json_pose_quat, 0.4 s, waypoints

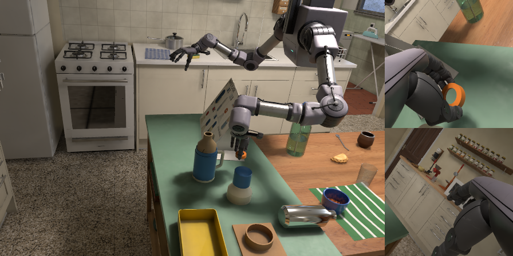R 619 -281 1080, 41 40 -82, 58 58 57, 96, tips 15 -13 123, 26 104 125, 5 106 125, -16 107 122, -40 103 103. L 313 429 931, 0 0 -100, 33 95 0, 38, tips 15 -19 125, 23 -72 126, 5 -72 125, -12 -65 122, -32 -66 110. Base. Camera 543 1487 1582, -2 -89 -46, -100 -2 8
{"right": {"position": [0.619, -0.281, 1.080], "rotation": [0.116, 0.366, 0.881, 0.277], "gripper": 0.096, "thumb": [0.015, -0.013, 0.123], "index": [0.026, 0.104, 0.125], "middle": [0.005, 0.106, 0.125], "ring": [-0.016, 0.107, 0.122], "little": [-0.040, 0.103, 0.103]}, "left": {"position": [0.313, 0.429, 0.931], "rotation": [0.001, 0.165, 0.986, -0.002], "gripper": 0.038, "thumb": [0.015, -0.019, 0.125], "index": [0.023, -0.072, 0.126], "middle": [0.005, -0.072, 0.125], "ring": [-0.012, -0.065, 0.122], "little": [-0.032, -0.066, 0.110]}, "base": [0.000, 0.000, 0.000]}

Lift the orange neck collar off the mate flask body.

{"right": {"index": [0.026, 0.106, 0.125], "ring": [-0.016, 0.106, 0.121], "little": [-0.039, 0.102, 0.103]}, "left": {"position": [0.290, 0.421, 0.852], "rotation": [0.000, 0.226, 0.974, 0.001], "gripper": 0.023, "thumb": [0.016, -0.030, 0.123], "index": [0.023, -0.065, 0.125], "middle": [0.005, -0.068, 0.124], "ring": [-0.013, -0.065, 0.122]}}
